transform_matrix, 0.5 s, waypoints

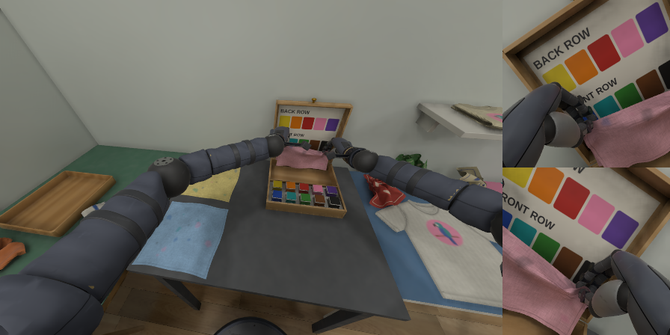R 762 -274 915, 50 16 -85, 86 0 51, 0, tips 15 46 121, 24 56 125, 4 56 124, -10 43 56, -22 42 51. L 765 -87 950, 48 -21 -85, -86 9 -51, 0, tips 15 -49 121, 24 -56 125, 4 -55 123, -10 -43 56, -22 -42 51. Base. Head 5 42. Camera 134 7 1370, 74 7 -67, 9 -100 0
right matrix: -0.078 0.862 0.501 0.762 0.988 -0.001 0.156 -0.274 0.135 0.507 -0.851 0.915; gripper: 0.000; thumb: 0.015 0.046 0.121; index: 0.024 0.056 0.125; middle: 0.004 0.056 0.124; ring: -0.010 0.043 0.056; little: -0.022 0.042 0.051
left matrix: -0.186 -0.857 0.480 0.765 -0.973 0.094 -0.209 -0.087 0.135 -0.506 -0.852 0.950; gripper: 0.000; thumb: 0.015 -0.049 0.121; index: 0.024 -0.056 0.125; middle: 0.004 -0.055 0.123; ring: -0.010 -0.043 0.056; little: -0.022 -0.042 0.051
base: 0.000 0.000 0.000
head: 0.088 0.731

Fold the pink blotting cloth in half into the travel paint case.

right matrix: -0.065 0.893 0.445 0.754 0.988 -0.003 0.152 -0.274 0.137 0.450 -0.883 0.890; thumb: 0.020 0.071 0.108; index: 0.020 0.040 0.118; middle: 0.005 0.043 0.117
left matrix: -0.176 -0.889 0.422 0.761 -0.975 0.097 -0.202 -0.086 0.139 -0.447 -0.884 0.921; thumb: 0.019 -0.073 0.107; index: 0.020 -0.039 0.118; middle: 0.005 -0.042 0.117; ring: -0.010 -0.043 0.055
head: 0.090 0.732
